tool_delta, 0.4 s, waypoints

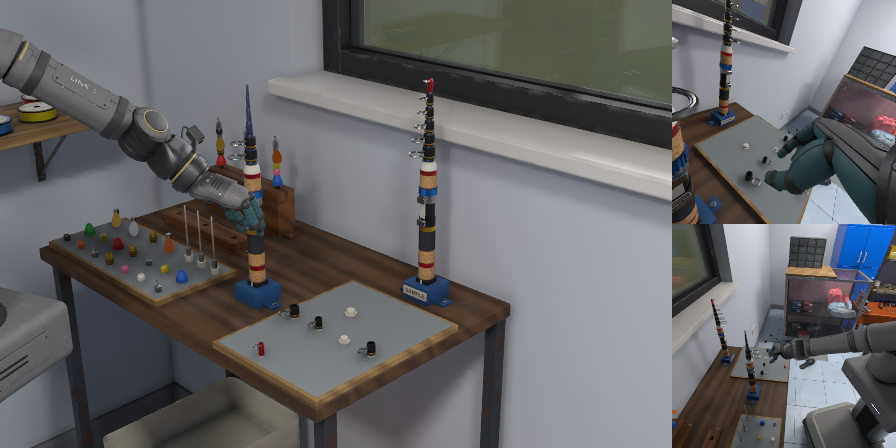R -143 571 1373, 29 90 33, 82 -5 -57, 12, tips 13 22 105, 13 57 106, 5 36 63. Base. Camera 748, -1 38 92, 100 2 0

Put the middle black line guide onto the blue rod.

R485533626509516497499t500500500i500500500 B500500500
